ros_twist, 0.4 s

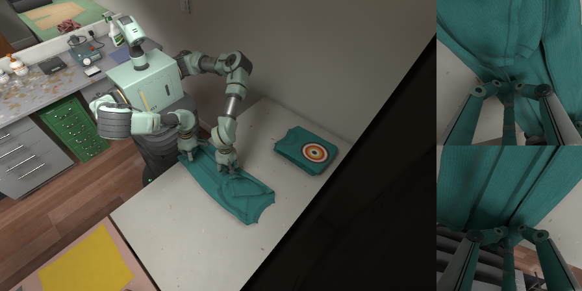R 353 -45 37, 0 -5 -100, 0 -100 5, 1, tips 0 -9 144, 7 4 143, -8 3 143. L 525 33 41, -1 6 -100, 1 -100 -6, 0, tips 0 9 144, 5 -4 142, -5 -3 142. Base. Camera 933 -335 901, -48 39 -78, 68 73 -6

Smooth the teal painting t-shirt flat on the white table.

right_twist: {linear: {x: 0.000, y: 0.026, z: 0.002}, angular: {x: 0.00, y: 0.00, z: 0.00}}
right_gripper: {position: 0.026}
right_thumb: {thumb_x: 0.000, thumb_y: 0.000, thumb_z: 0.000}
right_index: {index_x: 0.000, index_y: 0.000, index_z: 0.000}
right_middle: {middle_x: 0.000, middle_y: 0.000, middle_z: 0.000}
left_twist: {linear: {x: 0.001, y: -0.026, z: 0.007}, angular: {x: 0.00, y: 0.00, z: 0.00}}
left_gripper: {position: 0.027}
left_thumb: {thumb_x: 0.000, thumb_y: 0.000, thumb_z: 0.000}
left_index: {index_x: 0.000, index_y: 0.000, index_z: 0.000}
left_middle: {middle_x: 0.000, middle_y: 0.000, middle_z: 0.000}
cmd_vel: {linear: {x: 0.000, y: 0.000}, angular: {z: 0.000}}
